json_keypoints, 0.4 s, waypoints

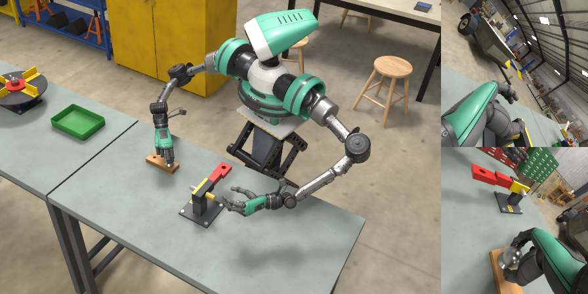R 471 -161 72, -1 1 -100, 52 86 1, 47, tips 15 15 124, 24 76 125, 6 77 125, -10 40 66, -21 39 60. L 517 259 192, 24 -97 -1, -97 -24 0, 45, tips 15 -17 124, 24 -76 125, 6 -77 125, -10 -40 66, -21 -39 60. Base. Camera 1394 1057 1482, -53 -52 -66, -71 70 2
{"right": {"points": [472.4, -162.3, 192.3, 454.0, -189.1, 72.1, 488.4, -131.9, 72.6], "thumb": [15.5, 15.2, 124.3], "index": [23.5, 76.5, 125.2], "middle": [6.1, 77.3, 125.2], "ring": [-9.9, 40.3, 65.8], "little": [-21.2, 38.8, 59.8]}, "left": {"points": [488.4, 375.6, 192.6, 485.5, 251.3, 192.0, 548.5, 266.8, 191.7], "thumb": [14.8, -16.5, 124.3], "index": [24.2, -76.2, 125.1], "middle": [6.4, -76.7, 125.1], "ring": [-9.8, -39.9, 66.3], "little": [-21.5, -38.8, 59.6]}, "base": [0.0, 0.0, 0.000]}

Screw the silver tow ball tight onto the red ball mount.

{"right": {"points": [472.4, -162.1, 192.4, 457.6, -183.1, 72.2, 484.9, -137.8, 72.6], "thumb": [16.0, 28.2, 122.5], "index": [23.2, 68.7, 124.4], "middle": [6.1, 69.1, 124.1], "ring": [-10.0, 40.8, 65.3], "little": [-21.3, 39.3, 59.5]}, "left": {"points": [488.5, 375.6, 192.6, 485.7, 251.4, 191.9, 548.5, 266.8, 191.6], "index": [24.2, -76.3, 125.1], "middle": [6.7, -76.9, 125.0], "ring": [-9.8, -39.9, 66.0], "little": [-21.3, -38.8, 59.7]}}
